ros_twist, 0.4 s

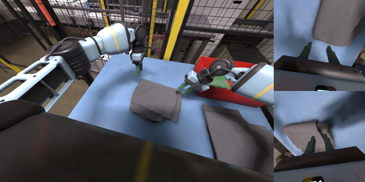R 553 -157 67, -3 43 -90, -15 -89 -42, 28. L 609 109 107, -21 -14 -97, -98 1 21, 50. Base. Head 14 54. Camera 183 18 504, 56 14 -81, 25 -97 0

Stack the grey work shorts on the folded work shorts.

right_twist: {linear: {x: 0.009, y: 0.011, z: 0.015}, angular: {x: -0.20, y: 0.21, z: -0.62}}
right_gripper: {position: 0.036}
left_twist: {linear: {x: -0.003, y: -0.012, z: -0.003}, angular: {x: 0.03, y: -0.03, z: -0.06}}
left_gripper: {position: 0.053}
cmd_vel: {linear: {x: 0.000, y: 0.000}, angular: {z: 0.000}}
head: {pan: 0.00, tilt: 0.00}
